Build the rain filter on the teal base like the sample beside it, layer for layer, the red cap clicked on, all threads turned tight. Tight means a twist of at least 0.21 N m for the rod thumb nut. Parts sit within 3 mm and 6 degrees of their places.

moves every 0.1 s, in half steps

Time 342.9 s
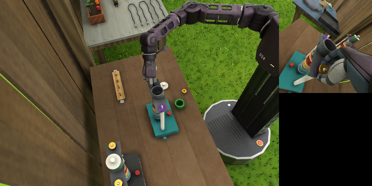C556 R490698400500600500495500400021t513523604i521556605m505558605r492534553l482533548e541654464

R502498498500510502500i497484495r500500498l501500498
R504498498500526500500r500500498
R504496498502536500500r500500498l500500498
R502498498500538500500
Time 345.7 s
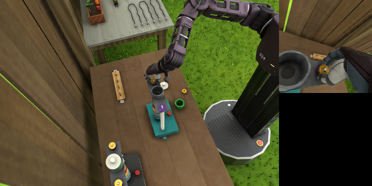C556 R490698399500600500409500542021t513523604i520556606m505558605r492534548l482534544e542633448

R504498500502540500500e506486448
R504498500502540500500e506492452
R504498500500540500500e508490452
R504498500500540500500
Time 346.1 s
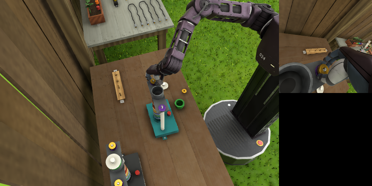C556 R490698399500600500425500567021t513523604i520556606m505558605r492534548l482534544e544630438

R504496500500530500500
hold
hold
Rt504527490r500501499l500501499
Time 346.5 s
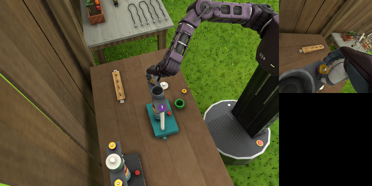C556 R490698399500600500432500574021t513523604i520556606m505558605r492534548l482534544e544631435

Rt502513496i499492498m500494498r500501500
R504496500500500500500t499500500i500501500m500501500r500499500l500500501
R504496500t499498500i500502500m500502500r500499500l500499501e502496494
R504496500500502500500t499496500i500504500m500504500e504494494
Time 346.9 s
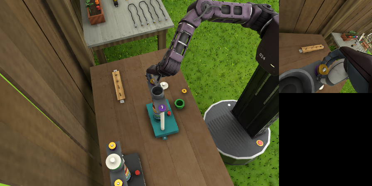C556 R490698399500600500433500574026t513520605i521559606m505559605r492534548l481534544e544630434

R504498500500500500500t499492500i499508500m500509500r500500502l500499502
R502500500500490500500i499507499m500506500r500501504l501499503
R500500500500454500500t500496500i499504500m500502500r500500505
R502500500500416500500r500500502l500500501
